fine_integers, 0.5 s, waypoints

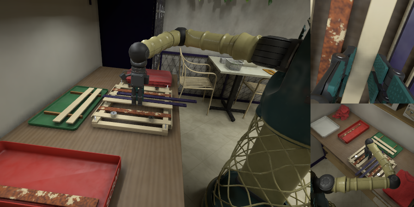R 521 -601 68, -1 -1 -100, -74 -67 1, 31. Base. Camera 971 -38 457, -62 -61 -49, -73 68 8
52057,-60065,6778,28624,-12723,-102,3058,0,0,0

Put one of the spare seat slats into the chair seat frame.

52360,-60382,5820,27571,-12242,-1220,2173,1,0,4
